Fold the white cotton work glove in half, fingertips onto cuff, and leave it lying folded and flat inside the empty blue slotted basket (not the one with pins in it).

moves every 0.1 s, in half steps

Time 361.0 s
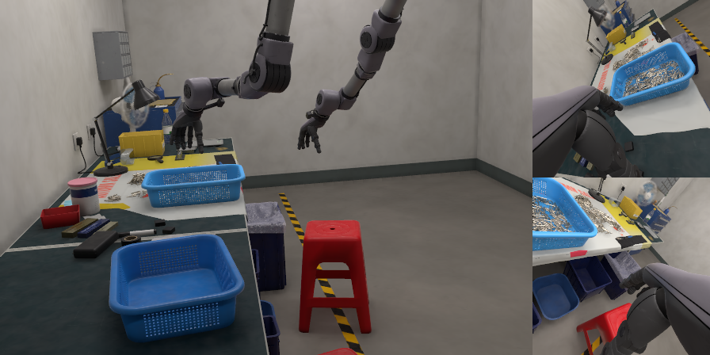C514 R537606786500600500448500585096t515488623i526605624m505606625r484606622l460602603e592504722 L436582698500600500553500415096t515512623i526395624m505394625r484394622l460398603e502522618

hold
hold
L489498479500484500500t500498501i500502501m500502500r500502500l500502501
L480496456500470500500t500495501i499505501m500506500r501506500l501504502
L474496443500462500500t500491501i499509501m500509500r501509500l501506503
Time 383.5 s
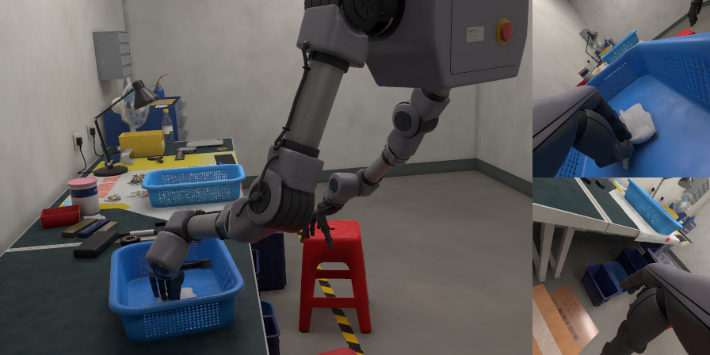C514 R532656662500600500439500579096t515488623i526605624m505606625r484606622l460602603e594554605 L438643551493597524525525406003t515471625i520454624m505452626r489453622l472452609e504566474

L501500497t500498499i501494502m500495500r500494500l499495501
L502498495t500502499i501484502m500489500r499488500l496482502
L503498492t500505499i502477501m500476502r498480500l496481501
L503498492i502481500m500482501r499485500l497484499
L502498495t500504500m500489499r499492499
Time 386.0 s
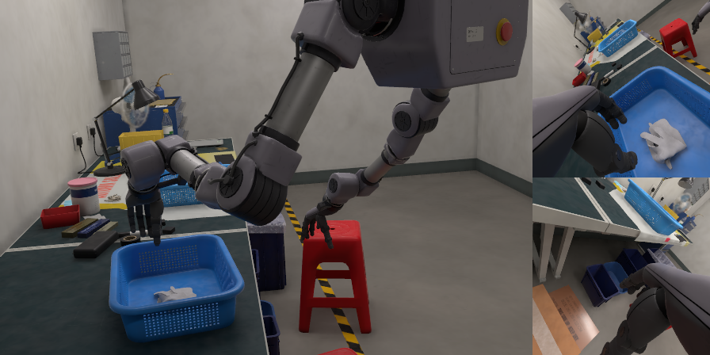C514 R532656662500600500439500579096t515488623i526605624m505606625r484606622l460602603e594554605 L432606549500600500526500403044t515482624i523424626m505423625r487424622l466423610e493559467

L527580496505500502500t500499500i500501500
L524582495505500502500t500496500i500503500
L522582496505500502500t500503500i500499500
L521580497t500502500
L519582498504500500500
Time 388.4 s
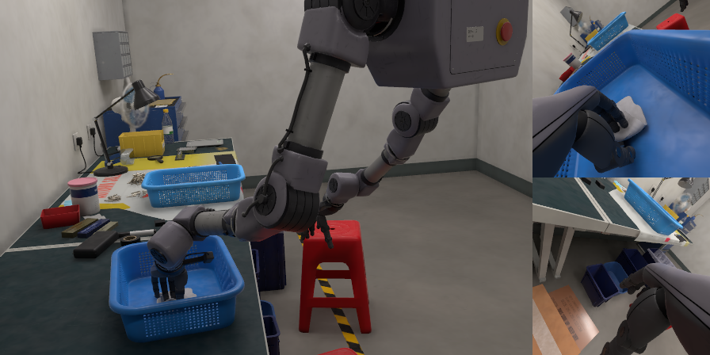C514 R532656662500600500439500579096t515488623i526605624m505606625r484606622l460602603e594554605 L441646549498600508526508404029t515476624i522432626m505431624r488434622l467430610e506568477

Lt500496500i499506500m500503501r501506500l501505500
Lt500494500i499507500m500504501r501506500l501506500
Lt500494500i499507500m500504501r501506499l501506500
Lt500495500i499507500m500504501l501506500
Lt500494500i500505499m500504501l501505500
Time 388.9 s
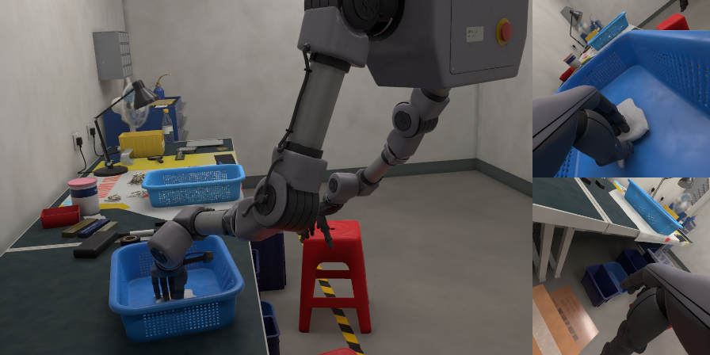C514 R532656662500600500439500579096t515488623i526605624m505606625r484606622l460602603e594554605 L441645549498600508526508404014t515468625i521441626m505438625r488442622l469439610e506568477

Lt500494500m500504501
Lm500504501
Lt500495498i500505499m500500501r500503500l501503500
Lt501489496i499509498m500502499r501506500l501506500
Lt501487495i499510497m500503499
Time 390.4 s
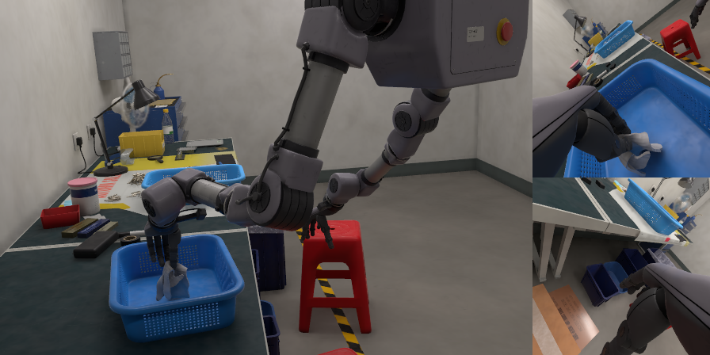C514 R532656662500600500439500579096t515488623i526605624m505606625r484606622l460602603e594554605 L438622559498600506526507404005t515464625i521447626m505442625r489451622l471449610e503567479

L471440569507500501500t500496499
L469450570507500501500
L468460568507500501500
L470472567508500503500
L470480563
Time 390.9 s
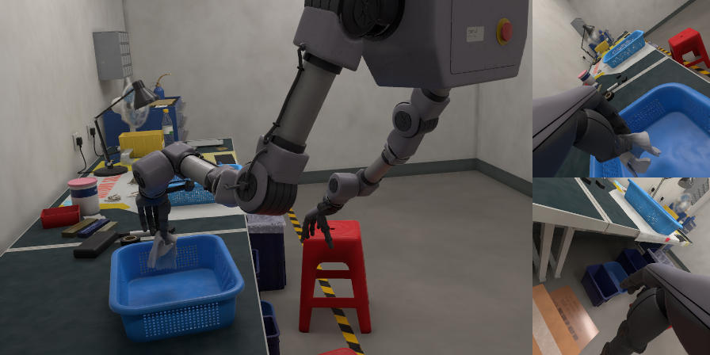C514 R532656662500600500439500579096t515488623i526605624m505606625r484606622l460602603e594554605 L430610576497599513526513404005t515464625i521446626m505442625r489452622l471450610e497565495

L480486547505500502500t500497500
L489492523503500501500
hold
Lm500502500l500501500
Lt500496499
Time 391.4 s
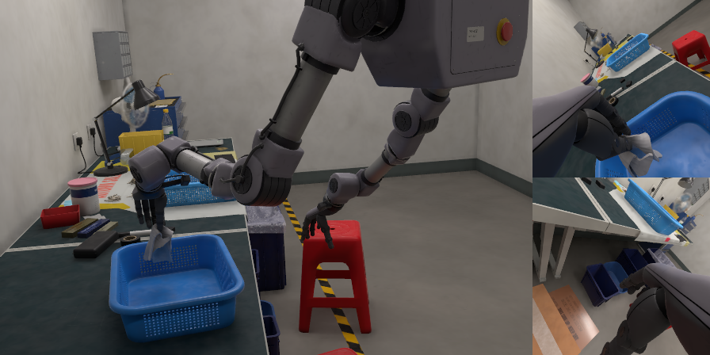C514 R532656662500600500439500579096t515488623i526605624m505606625r484606622l460602603e594554605 L427608583496599514526515405005t515464625i521447626m505442626r489452622l471450610e495563501

Li500504499r500501500
hold
Lm500502499
Ll500501500
hold
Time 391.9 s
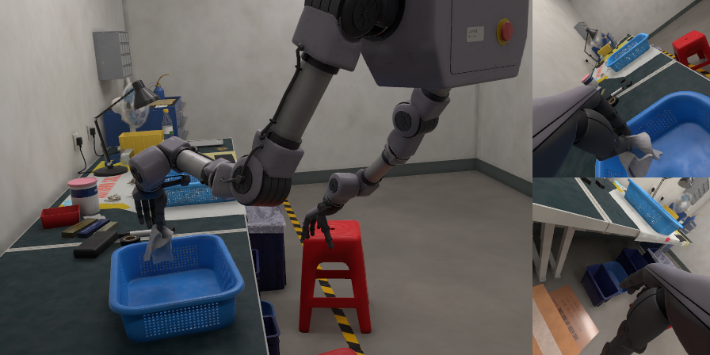C514 R532656662500600500439500579096t515488623i526605624m505606625r484606622l460602603e594554605 L427608583496599515526515405004t515464625i521447626m505443626r489453622l472451610e495563501

hold
hold
hold
hold
hold
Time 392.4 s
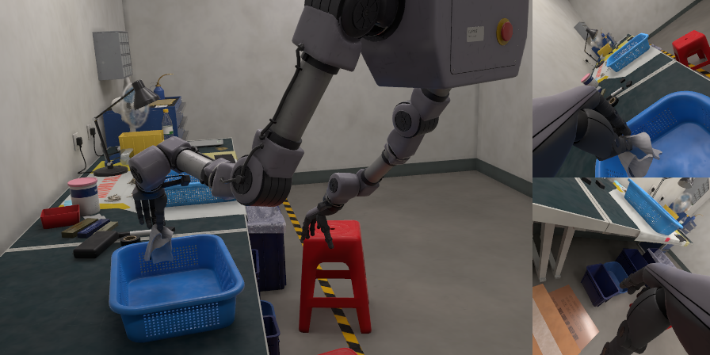C514 R532656662500600500439500579096t515488623i526605624m505606625r484606622l460602603e594554605 L427608583496599515526515405004t515464625i521447626m505443626r489453622l472452610e495563501

hold
hold
hold
hold
hold
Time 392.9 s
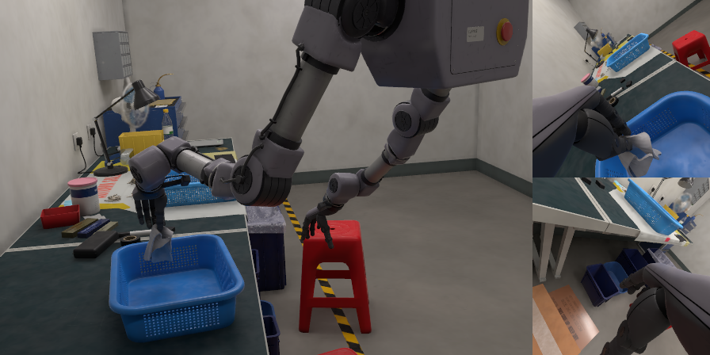C514 R532656662500600500439500579096t515488623i526605624m505606625r484606622l460602603e594554605 L427608583496599515526515405004t515464625i521447626m505443626r489453622l472452610e495563501

hold
hold
hold
hold
hold
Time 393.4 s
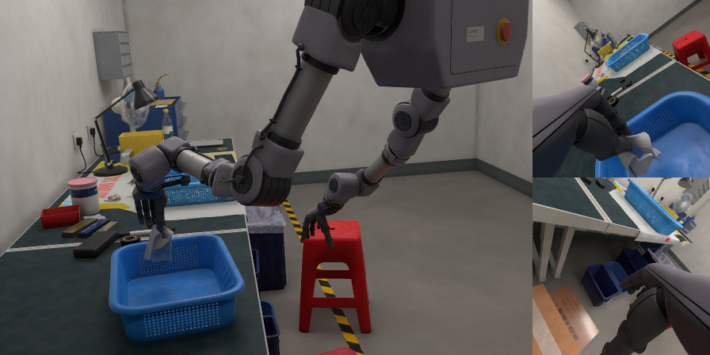C514 R532656662500600500439500579096t515488623i526605624m505606625r484606622l460602603e594554605 L427608583496599515526515405004t515464625i521447626m505443626r489453622l472452610e495563501

hold
hold
hold
hold
hold
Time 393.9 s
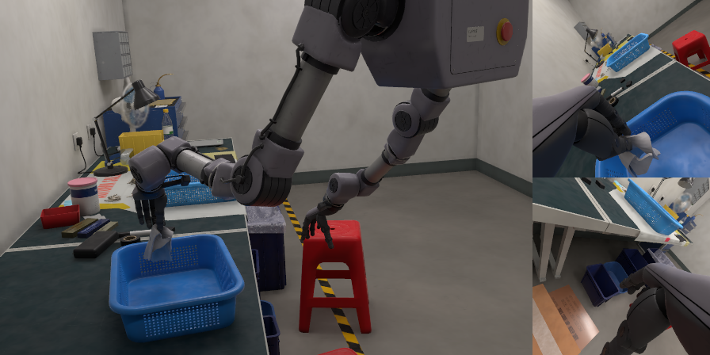C514 R532656662500600500439500579096t515488623i526605624m505606625r484606622l460602603e594554605 L427608583496599515526515405004t515464625i521447626m505443626r489453622l472452610e495563501

hold
hold
hold
hold
hold
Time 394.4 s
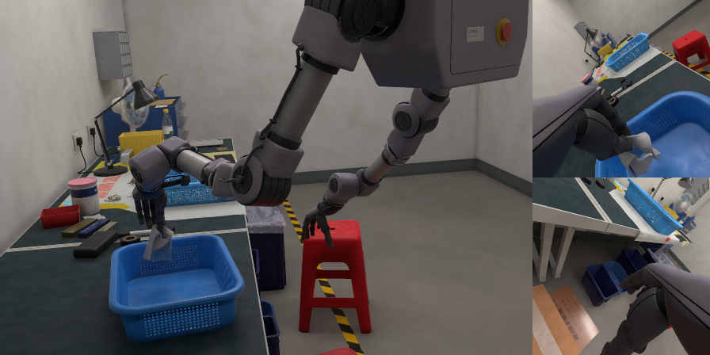C514 R532656662500600500439500579096t515488623i526605624m505606625r484606622l460602603e594554605 L427608583496599515526515405004t515464625i521447626m505443626r489453622l472452610e495563501

L500498471496510500500
L502496444489522501500
L501494424485528501500
L502496421485530501500
L504496420485532501500
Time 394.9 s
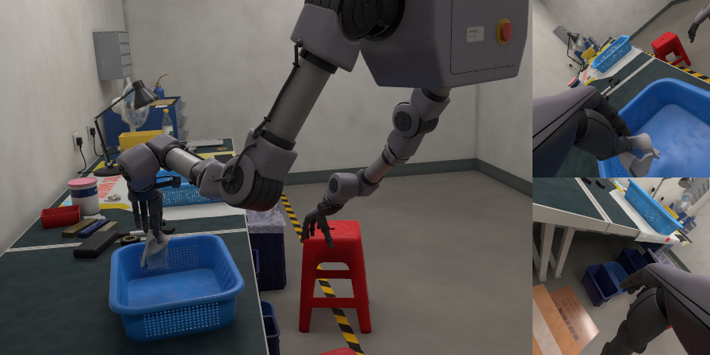C514 R532656662500600500439500579096t515488623i526605624m505606625r484606622l460602603e594554605 L427607569497600506508506401004t515464625i521447626m505443626r489453622l472452610e491561490

L505498418484532499500
L506498411484534499500
L506500411484534499500
L509506412485532501500
L511512417485528501500
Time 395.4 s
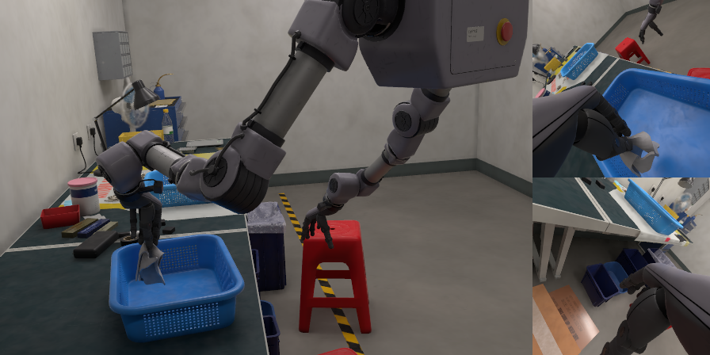C514 R532656662500600500439500579096t515488623i526605624m505606625r484606622l460602603e594554605 L429607546496600493479493402004t515464625i521447626m505443626r489453622l472452610e485556474

L511524435487524500500
L511536459488522499500
L511552495493514499500
L510562526
L513568545
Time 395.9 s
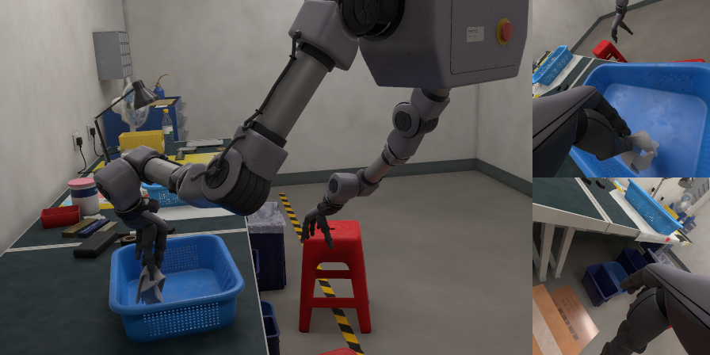C514 R532656662500600500439500579096t515488623i526605624m505606625r484606622l460602603e594554605 L432618539495599486465485408004t515464625i521447626m505443626r489453622l472452610e486557476

L514568553
L516566561
L518560565
L519554568
L518550567
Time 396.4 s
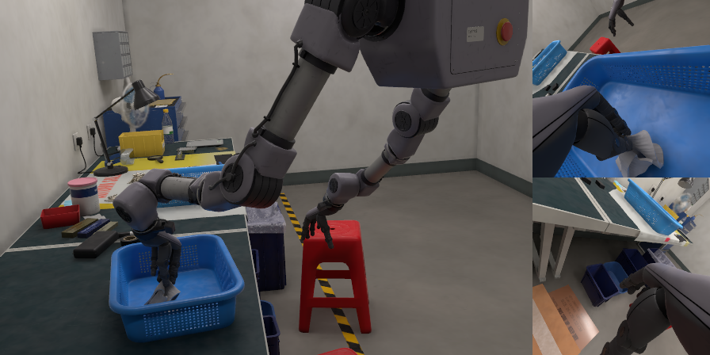C514 R532656662500600500439500579096t515488623i526605624m505606625r484606622l460602603e594554605 L436634554495599486465485408004t515464625i521447626m505443626r489453622l472452610e491561497

L518542565
L516534561
L515528555
L513522545
L506512526
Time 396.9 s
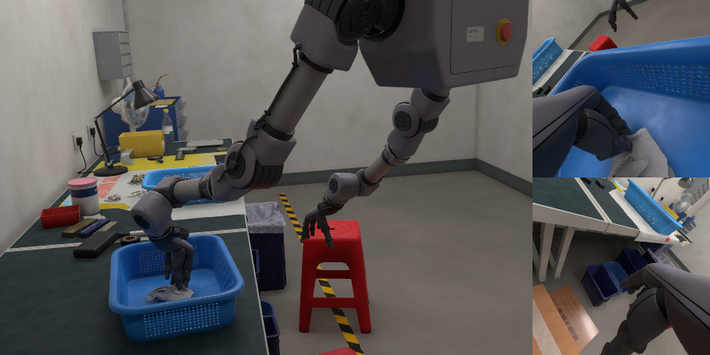C514 R532656662500600500439500579096t515488623i526605624m505606625r484606622l460602603e594554605 L440643569495599486465485408004t515464625i521447626m505443626r489453622l472452610e492558515

L503504510
hold
hold
hold
L496500511502494499500
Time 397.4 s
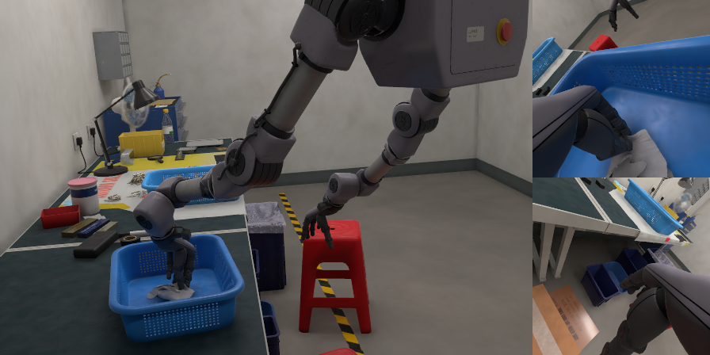C514 R532656662500600500439500579096t515488623i526605624m505606625r484606622l460602603e594554605 L441644570495599486465485408004t515464625i521447626m505443626r489453622l472452610e492557516

L494498520506486499500
L494496529508480498500
L495500527508478498500
L493500528508480498500
L492498530509480500500
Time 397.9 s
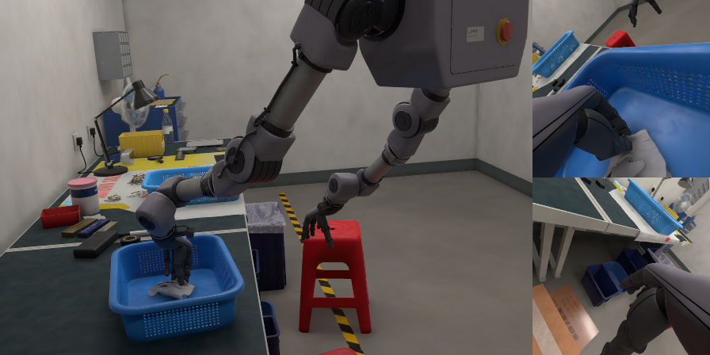C514 R532656662500600500439500579096t515488623i526605624m505606625r484606622l460602603e594554605 L439644576498600491478490403004t515464625i521447626m505443626r489453622l472452610e492556518

L493496532509478500500
L495498531510478497500
L494498529510478497500
L491498528509480500500
L495500518504486500500
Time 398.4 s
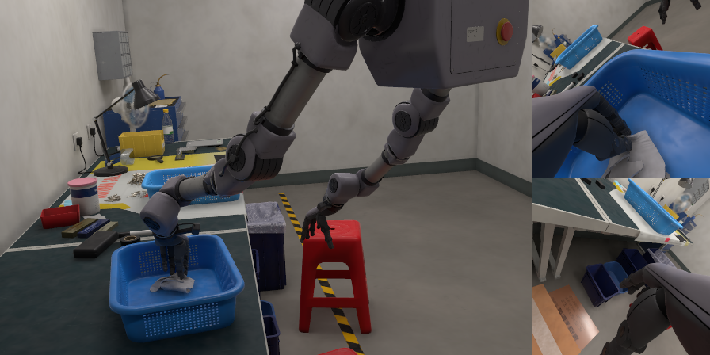C514 R532656662500600500439500579096t515488623i526605624m505606625r484606622l460602603e594554605 L437643585500600499499499400004t514464625i521447626m505443626r489453622l472452610e492556521

L499500507
hold
hold
hold
L497474499500496500500
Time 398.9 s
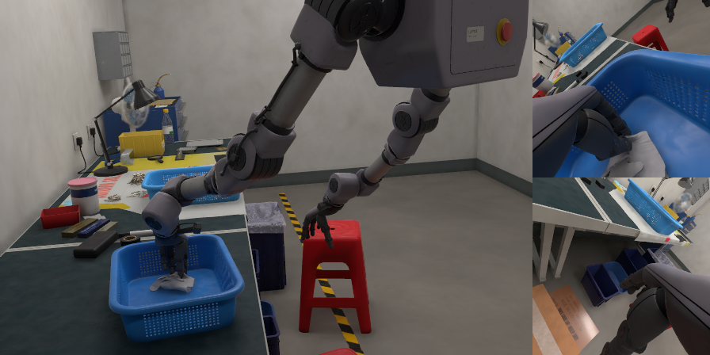C514 R532656662500600500439500579096t515488623i526605624m505606625r484606622l460602603e594554605 L437643586500600500502500400004t514464625i521447626m505443626r489453622l472452610e492555521

L495446498500490500500
L488426494500484500500
L484418494500482500500
L475416494500482500500
L467416496500480500500
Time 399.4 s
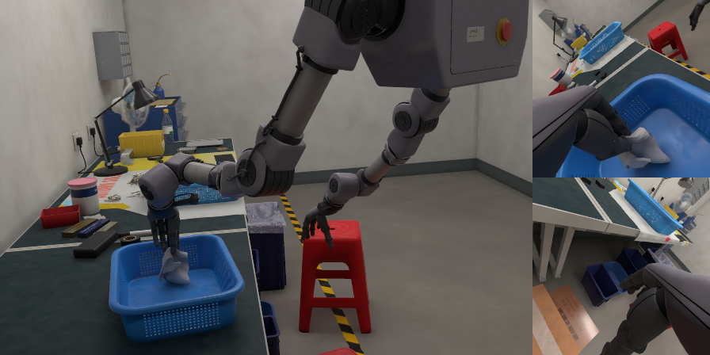C514 R532656662500600500439500579096t515488623i526605624m505606625r484606622l460602603e594554605 L433623585500600500516500401004t514464625i521447626m505443626r489453622l472452610e497562512

L460418495500480500500
L460426495500482500500
L473452495
L490482498500496500500
hold
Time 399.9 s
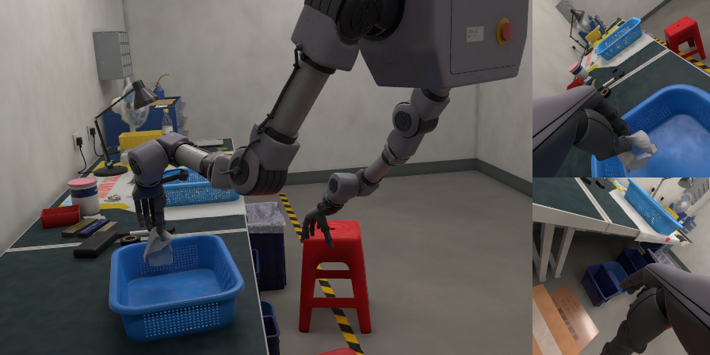C514 R532656662500600500439500579096t515488623i526605624m505606625r484606622l460602603e594554605 L426610584500600500526500403004t514464625i521447626m505443626r489453622l472452610e494560510

hold
hold
hold
hold
hold
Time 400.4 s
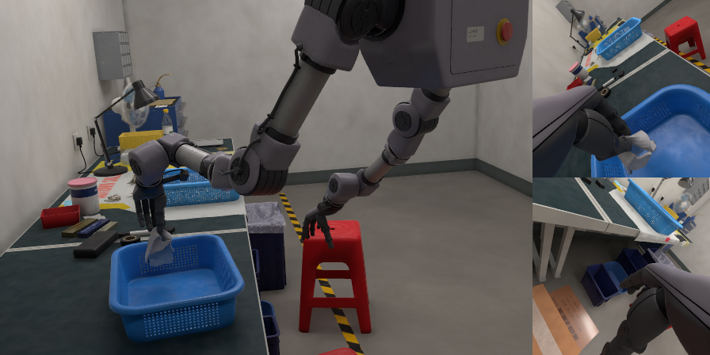C514 R532656662500600500439500579096t515488623i526605624m505606625r484606622l460602603e594554605 L427611584500600500526500403004t514464625i521447626m505443626r489453622l472452610e494561510

hold
hold
hold
hold
hold
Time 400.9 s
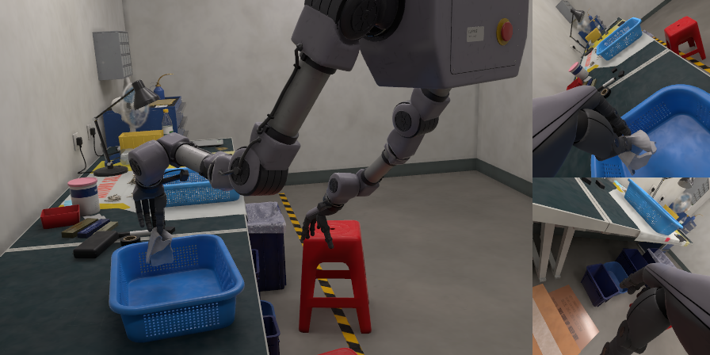C514 R532656662500600500439500579096t515488623i526605624m505606625r484606622l460602603e594554605 L427611584500600500526500403004t514464625i521447626m505443626r489453622l472452610e494561510

L499516494515500504500
L499534485528500507500
L502544472533500509500
L504542471531500510500
L509552463520500506500
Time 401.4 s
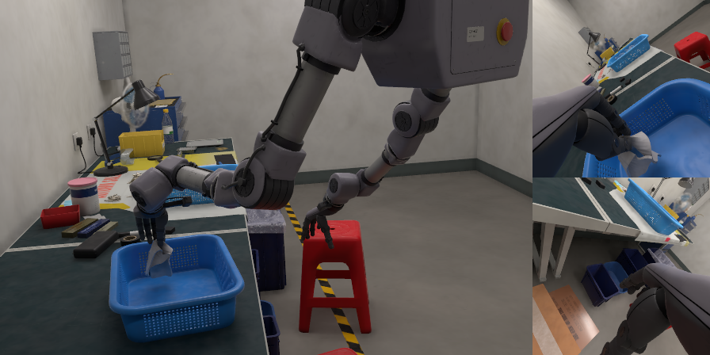C514 R532656662500600500439500579096t515488623i526605624m505606625r484606622l460602603e594554605 L427618581494598520525521406004t514464625i521447626m505443626r489453622l472452610e496564498

L516566450
L523568440
L527562436
L529554435
L532548436
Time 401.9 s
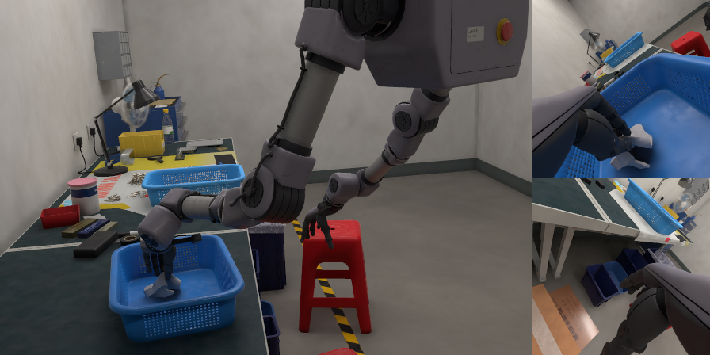C514 R532656662500600500439500579096t515488623i526605624m505606625r484606622l460602603e594554605 L433635564494597524525524406004t514464625i521447626m505443626r489453622l472452610e500566485

L532542441
L532538442
L527530450
L524524457
L515512475t501500500i500498500m500498500r499494501l499493501
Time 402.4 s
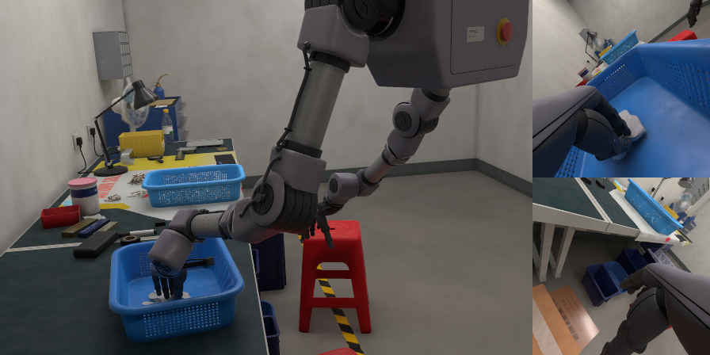C514 R532656662500600500439500579096t515488623i526605624m505606625r484606622l460602603e594554605 L440643551494597524525524406004t514464625i521447626m505443626r489453622l472452610e505567474

L507502486t501508500i501488501m500491500r499488501l497485501
L501496493t501513499i502482500m500488499r498478501l496481500
L501498493t501513499m500488499r498483500l496483499
L501498493i501490499m500493500r499491499
L502498495t500504500r499494499l499494499
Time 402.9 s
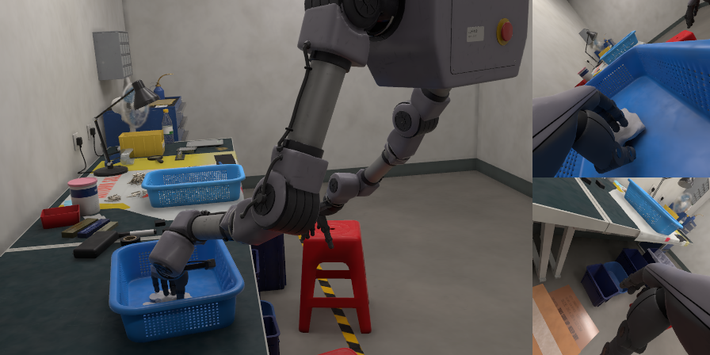C514 R532656662500600500439500579096t515488623i526605624m505606625r484606622l460602603e594554605 L441643549494597524525524406033t515477624i523429626m505429625r487432622l467430609e506566471

L502496495i500499499
L503496492
L503488488497500499500r500499500
L503478483493500499500
L501462488488500497500
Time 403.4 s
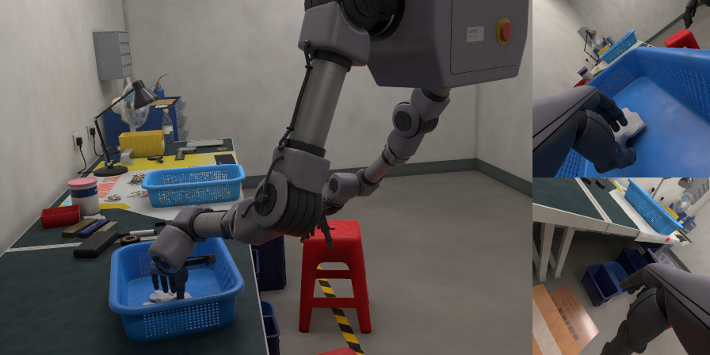C514 R532656662500600500439500579096t515488623i526605624m505606625r484606622l460602603e594554605 L442640547494597522525522406035t515478625i523429625m505429625r487428622l467428609e507565467

L494450496482500495500
L477446511480500494500
L462446523477500493500
L450452535480500494500
L450462539485500496500
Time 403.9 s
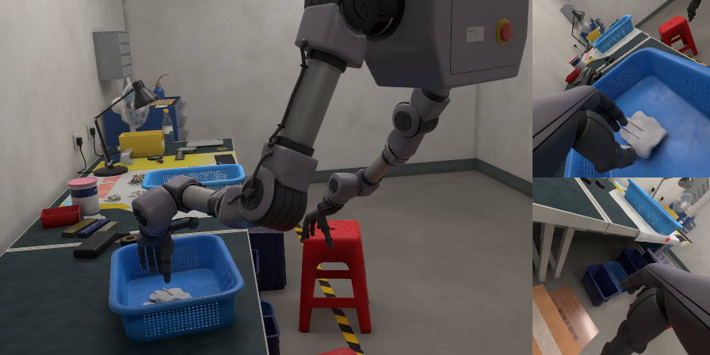C514 R532656662500600500439500579096t515488623i526605624m505606625r484606622l460602603e594554605 L434626550499600503526503404035t515478625i523429625m505429625r487428622l467428609e501564473

L469478528490500498500
hold
hold
hold
hold
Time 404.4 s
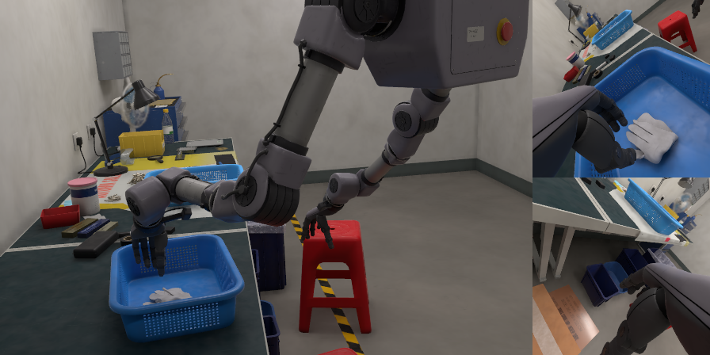C514 R532656662500600500439500579096t515488623i526605624m505606625r484606622l460602603e594554605 L431624553500600500526500403035t515478625i523429625m505429625r487428622l467428609e498564479

Lt500503500i500495501m500498500r500501500
L500500500t500514501i501486502m500489501r501513493l501506499
Lt500525500i502474501m500477501r502529475l505522490
Lt500529498i502474499m500471500r502531455l506533472
Lt500522498m500475499r501517457l505529458
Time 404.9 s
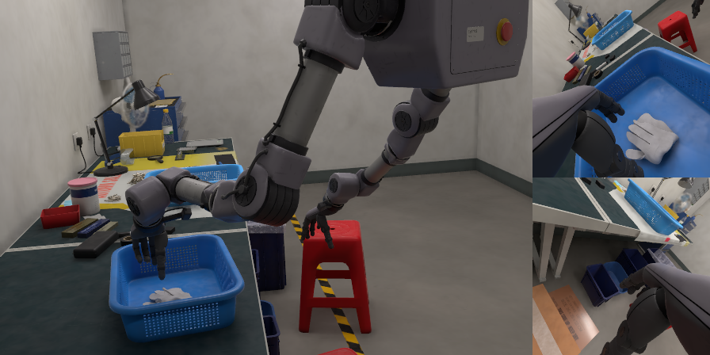C514 R532656662500600500439500579096t515488623i526605624m505606625r484606622l460602603e594554605 L431624553500600500526500403087t515504625i525401626m505403627r489460588l472456591e498564479

Li501490498r500505472l502512463
Lr500499488l500502480
Lr500500494l500499491
L501502502t500495501i500501500m500502499l500500496
L502508514500498500500t500491501i500505500m500505499
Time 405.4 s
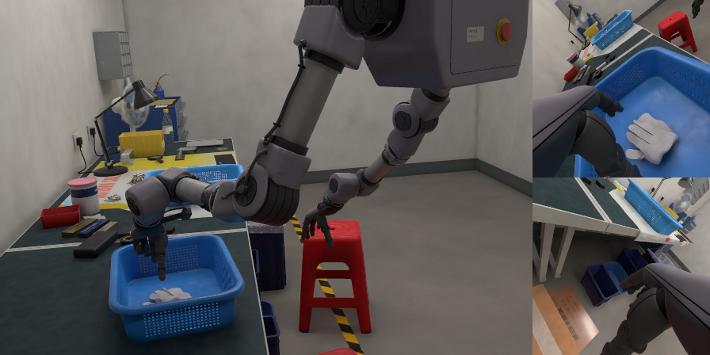C514 R532656662500600500439500579096t515488623i526605624m505606625r484606622l460602603e594554605 L431625553500600500526500403096t515509624i526398626m505395625r489460567l473463560e498564479

L504516527500494500500t500488501i499508500m500508500
L506522535500492500500t500489500i499509499m500510500
L506522537500492500500t500489500i499509499m500511500
L506522535500494500500t500489500i499509500m500511500
L505520533500494500500t500489500i499510500m500511500
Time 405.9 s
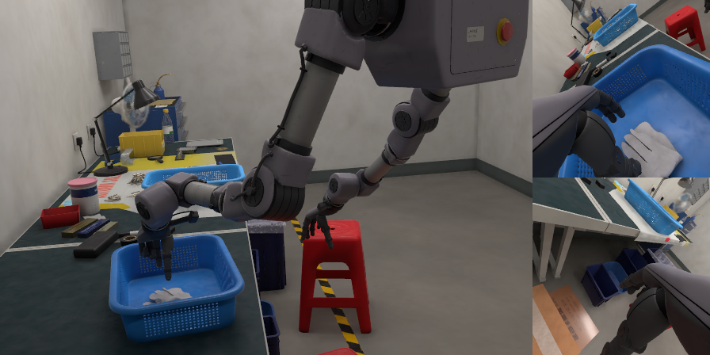C514 R532656662500600500439500579096t515488623i526605624m505606625r484606622l460602603e594554605 L433630562500600500532500405066t515492624i524412625m505410625r489460566l473463559e501566489

L506522535500492500500t500488500i499511500m500511500
L506520535500492500500t500488500i499511500m500512500
L506522535500492500500t500490500i499511500m500512500
L504520531501494502500t500498500i500505500m500511500
L503512521t500498500i500505500m500504500
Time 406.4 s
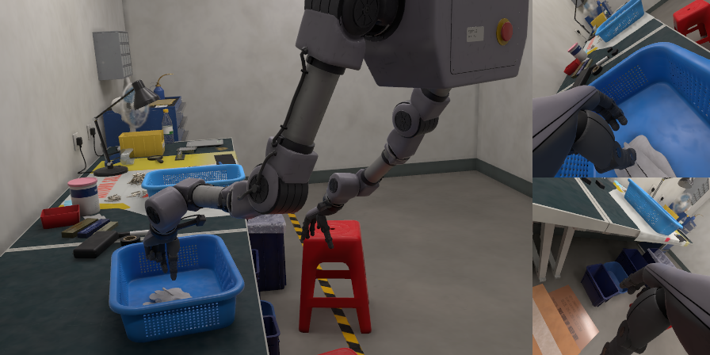C514 R532656662500600500439500579096t515488623i526605624m505606625r484606622l460602603e594554605 L434635570500600500538500407037t515479624i523427625m505428625r489460566l473463559e503567499

L502506508500498500500t500502500i500500501m500499500
L501514502t500495499i500503500m500501500r500500499
L500526504t500499500i500501500
L501530506t500498500i500503499m500501500
L501530506t500493499i500505499m500503499r500500499l500500499
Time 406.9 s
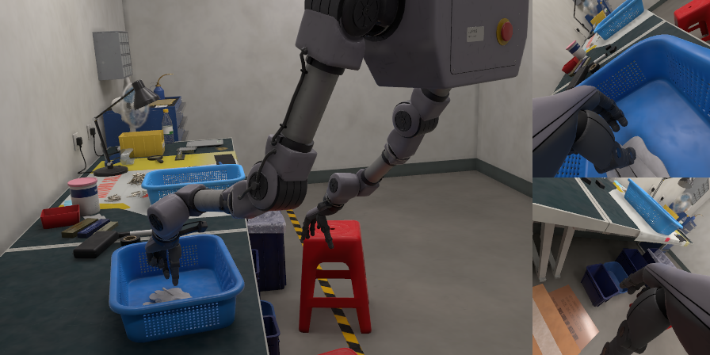C514 R532656662500600500439500579096t515488623i526605624m505606625r484606622l460602603e594554605 L434640572501600500538500408033t515477624i523430625m505428625r489460566l473463559e503566503

L502528504t500499500i500501500m500501500r500500501l500499500
L500526504t500495499i500502500m500503500r500500499l500500499
L500522504t500504501i500498501m500500501r500500501l500500501
L502520504
L501512502i500498500m500499500
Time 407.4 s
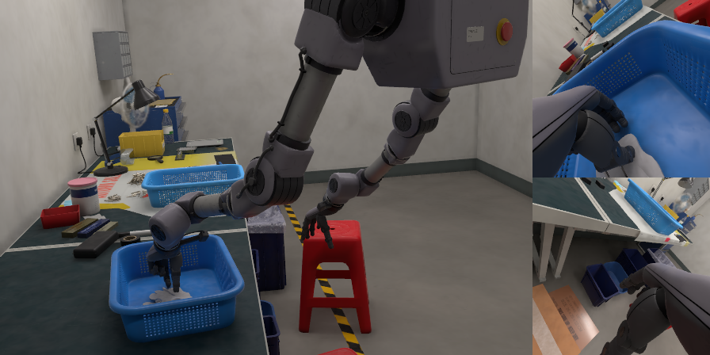C514 R532656662500600500439500579096t515488623i526605624m505606625r484606622l460602603e594554605 L434646573500600500538500408030t515475624i522430626m505430625r489460566l473463559e501565507

hold
hold
hold
L505500497
L507496497
L508498498t500502500
